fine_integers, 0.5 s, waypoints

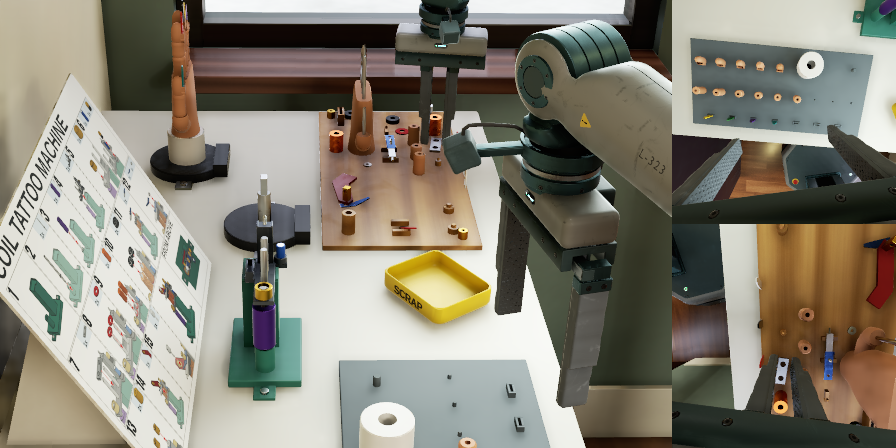R 371 -509 36, 0 0 -100, 93 -38 0, 20. L 528 194 178, 0 0 -100, 0 -100 0, 128. Base. Camera 914 925 767, -23 -83 -50, -97 25 1
37120,-50907,3590,26090,17494,30,1982,52753,19444,17791,-31394,-21,34,12800,0,0,0

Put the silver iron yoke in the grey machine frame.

37081,-50886,1919,26090,17494,31,1982,52738,19451,17798,-31413,-20,35,12800,2,0,1
